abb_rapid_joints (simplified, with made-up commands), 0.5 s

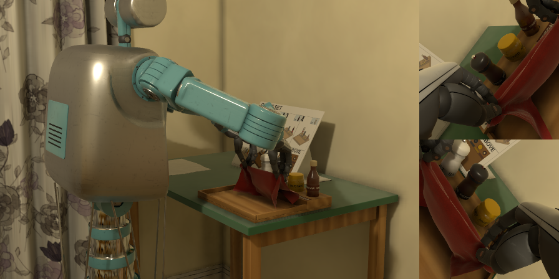R joints 55 62 -64 123 42 -62 46, 467 -233 890, -1 0 -100, 96 28 -1, 0, tips 18 43 122, 21 61 123, 4 49 125. L joints 76 14 -89 103 34 -78 73, 473 -41 891, 0 0 -100, -94 33 0, 0, tips 20 -49 123, 21 -63 124, 5 -45 124. Torso joints 303. Base. Camera -596 -1510 1294, 53 83 -17, 84 -54 -1
T_ROB_R: MoveAbsJ [54.7,61.8,-63.9,122.7,41.7,-62.5,46.4], v10, fine, tool0;
T_ROB_R: g_MoveTo 0.0;
T_ROB_R: Set_thumb [18.3,42.8,122.1];
T_ROB_R: Set_index [21.3,60.7,123.5];
T_ROB_R: Set_middle [3.8,49.4,125.2];
T_ROB_L: MoveAbsJ [76.2,13.9,-89.1,102.9,33.6,-78.3,73.2], v10, fine, tool0;
T_ROB_L: g_MoveTo 0.0;
T_ROB_L: Set_thumb [19.7,-48.7,122.8];
T_ROB_L: Set_index [21.0,-62.8,123.7];
T_ROB_L: Set_middle [4.7,-45.0,124.4];
Set_torso [302.7];
Set_base [0.0,0.0,0.0];

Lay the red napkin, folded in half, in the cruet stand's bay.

T_ROB_R: MoveAbsJ [40.9,67.3,-67.4,132.1,23.9,-58.3,58.0], v200, fine, tool0;
T_ROB_R: Set_thumb [17.0,51.0,119.0];
T_ROB_R: Set_index [21.1,56.9,122.3];
T_ROB_R: Set_middle [4.4,43.5,122.3];
T_ROB_L: MoveAbsJ [68.2,14.1,-96.7,111.8,21.8,-83.3,83.5], v200, fine, tool0;
T_ROB_L: Set_thumb [16.7,-59.1,118.2];
T_ROB_L: Set_index [20.8,-58.5,122.5];
T_ROB_L: Set_middle [4.3,-41.6,122.8];
Set_base [0.1,0.0,0.0];
